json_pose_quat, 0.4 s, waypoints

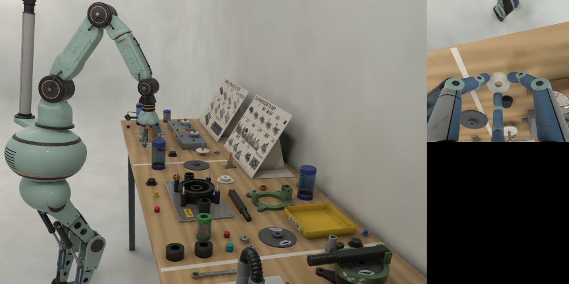R 237 -314 68, 0 0 -100, 94 35 0, 38, tips 0 -25 146, 24 14 146, -25 14 146. Base. Camera -811 -1753 641, 68 67 -30, 71 -70 5
{"arm": {"position": [0.237, -0.314, 0.068], "rotation": [0.002, -0.572, -0.820, -0.001], "gripper": 0.038, "thumb": [0.000, -0.025, 0.146], "index": [0.024, 0.014, 0.146], "middle": [-0.025, 0.014, 0.146]}, "base": [0.000, 0.000, 0.000]}

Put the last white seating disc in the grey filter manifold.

{"arm": {"position": [0.287, -0.297, 0.145], "rotation": [0.005, -0.556, -0.831, 0.000], "gripper": 0.023, "thumb": [0.000, -0.020, 0.145], "index": [0.017, 0.010, 0.144], "middle": [-0.019, 0.011, 0.144]}}
